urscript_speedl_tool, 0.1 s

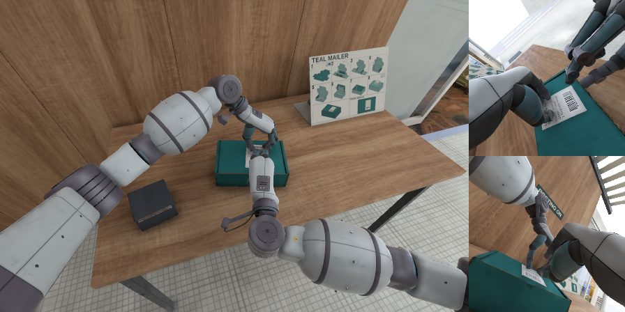R 75 513 446, 8 52 85, 6 -85 52, 10, tips 21 36 153, 23 80 155, 9 54 93. L 87 551 548, 2 100 0, -100 2 3, 26, tips 21 -37 153, 30 -84 155, 6 -84 155. Base. Head 2 48. Camera 1450, 0 74 68, 100 0 0

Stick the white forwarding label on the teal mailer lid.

speedl(in_tool([0.000, 0.000, 0.000, 0.00, 0.00, 0.00]), a=5) # right
rq_move(234) # right
set_thumb([0.000, 0.000, 0.000]) # right
set_index([0.000, 0.000, 0.000]) # right
set_middle([0.000, 0.000, 0.000]) # right
speedl(in_tool([0.000, 0.000, 0.000, 0.00, 0.00, 0.00]), a=5) # left
rq_move(166) # left
set_thumb([0.000, 0.000, 0.000]) # left
set_index([0.000, 0.000, 0.000]) # left
set_middle([0.000, 0.000, 0.000]) # left
set_base([0.000, 0.000, 0.00])
set_head([0.00, 0.00])
